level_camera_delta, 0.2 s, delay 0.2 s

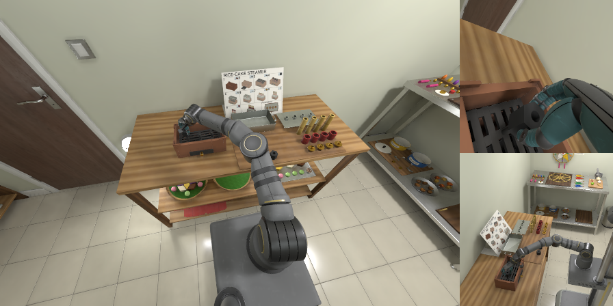R -242 585 615, -5 100 6, -67 -8 74, 34, tips 13 16 104, 21 62 105, 6 62 105. Base. Camera 711, 0 79 62, 100 0 0

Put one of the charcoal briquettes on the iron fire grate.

R501522501497499500485t501512498i499494499m500494498 B500500500
